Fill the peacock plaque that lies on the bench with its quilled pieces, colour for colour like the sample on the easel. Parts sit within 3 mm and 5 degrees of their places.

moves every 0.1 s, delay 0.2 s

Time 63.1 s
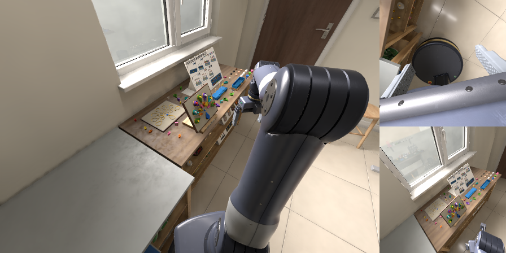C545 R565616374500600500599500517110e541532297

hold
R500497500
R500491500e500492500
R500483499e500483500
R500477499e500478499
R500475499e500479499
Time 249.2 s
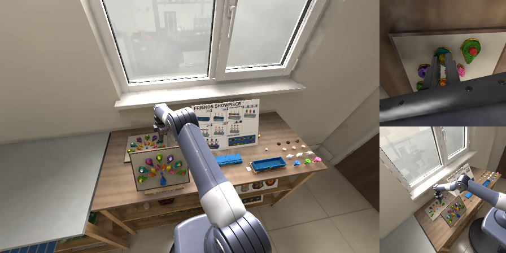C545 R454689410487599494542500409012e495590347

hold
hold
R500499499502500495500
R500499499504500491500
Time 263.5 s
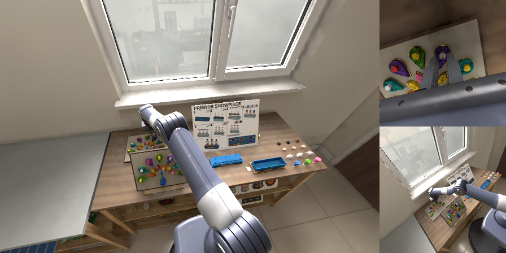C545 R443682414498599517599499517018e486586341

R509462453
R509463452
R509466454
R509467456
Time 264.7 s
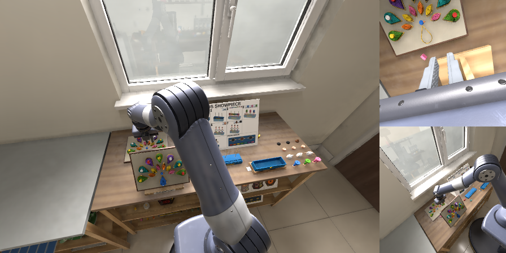C545 R449653377498599517599499517018e496548314

hold
B500494500
B500484500
R502499500500500501500 B500473499
B500464499
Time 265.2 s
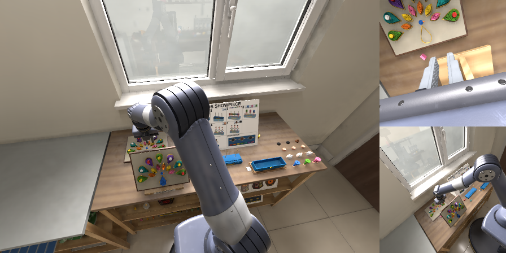C545 R450653377498599517599499517018e498548314

R501499500 B500454499
B500446499
B500441499
B500437499
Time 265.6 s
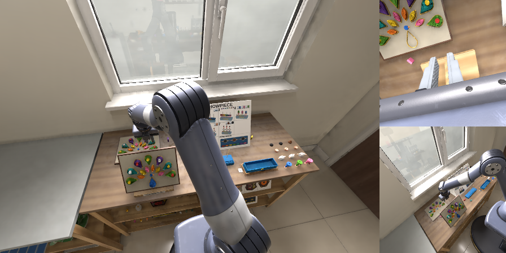C545 R450653378497599517599500517018e500548314

B500435499
R501499499 B500434499
B500437499
B500439499
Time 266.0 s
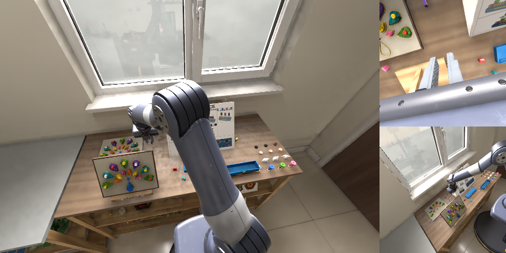C545 R449653377497599517599500517018e500548314

B500444499
B500451499
B500460499
B500470499
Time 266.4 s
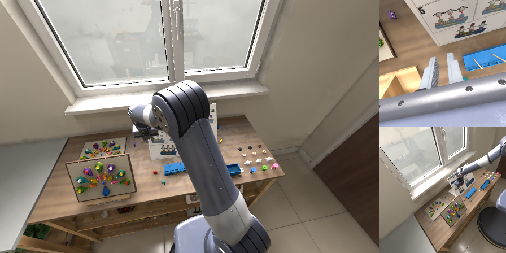C545 R449653377497599517599500517018e498548314

B500481499
B500492500
hold
hold
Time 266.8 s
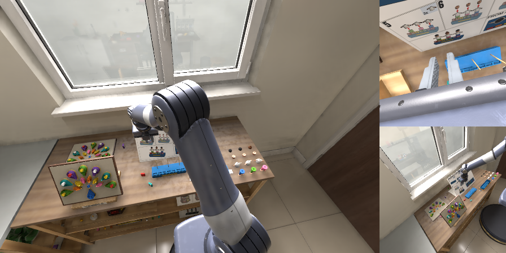C545 R449653377497599517599500517018e496548313

hold
hold
R508498501500503501524
R516497503500507501500
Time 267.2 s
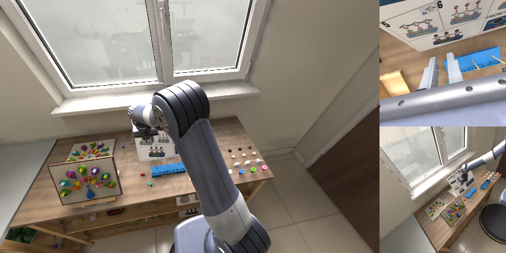C545 R449653377497599517599500517018e496548314

R530495507500514503500
R542494510501521504500
R553493512502528506500
R559493513502534508500
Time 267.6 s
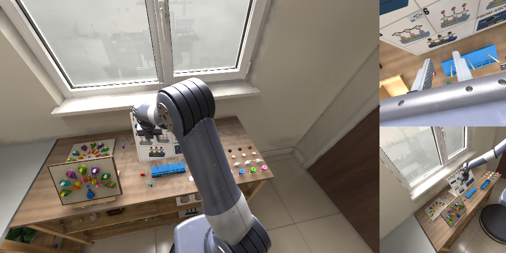C545 R459652380497598517600503501042e503545313

R561493514503538509500
R562494515504541510500
R561495515504542512500
R562496516504543514500
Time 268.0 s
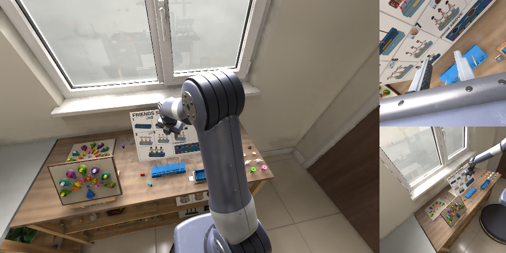C545 R483649386496597523586516451042e515539311

R559499517503542515500
R558502519503542516500
R556506522502542517500
R554510525502541518500
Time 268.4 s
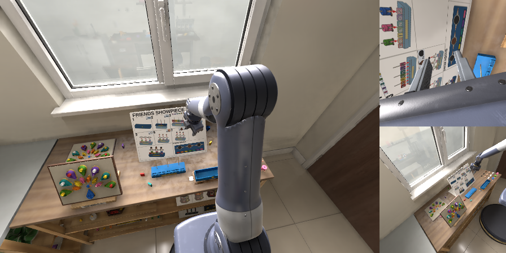C545 R510648393492594532533533411042e527538311

R551515529502540518500
R548519530501539518500
R544523532500538517500
R538525533500534516500
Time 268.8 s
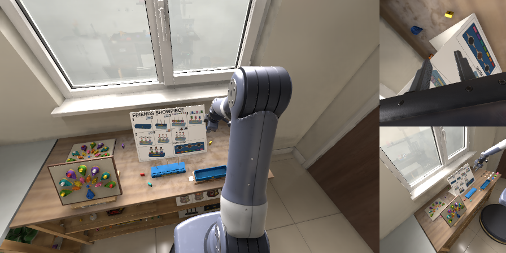C545 R533654405489591540466534413042e537544321

R529527533500530515500
R522528533500527513500
R513527531500523511500
R505526530500520510500
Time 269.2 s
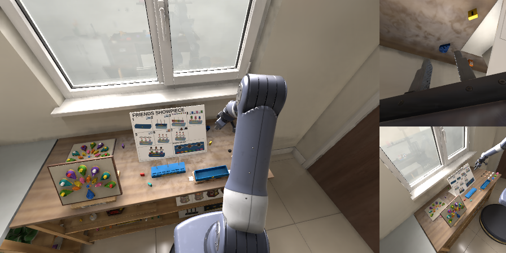C545 R548665419489589545421519442042e545556335

R496525530501517509500
R488524529501514507500
R479522527500511506500
R473520525500508504500
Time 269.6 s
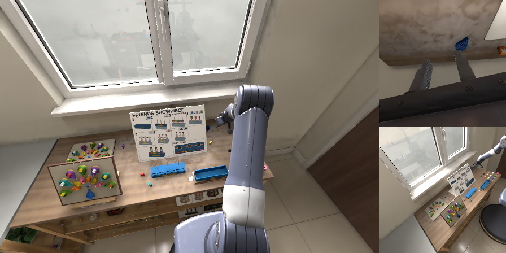C545 R550677433489587548405506468042e545569345

R470517521501504502500
R471513516501502501500
R480507510
R489504505
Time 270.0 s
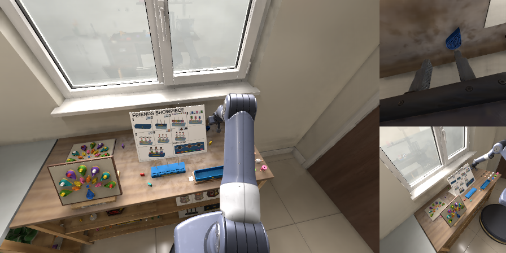C545 R539686443490587549402501478042e539580351

R496501501
hold
hold
hold
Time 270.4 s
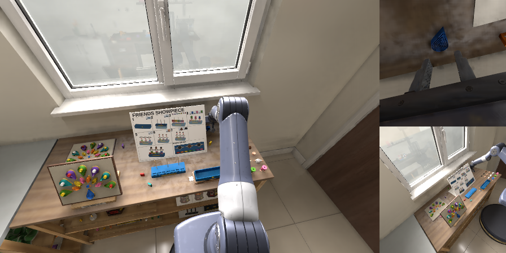C545 R534688445490587549402501479042e537581352

hold
hold
R499499500
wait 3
R501505498
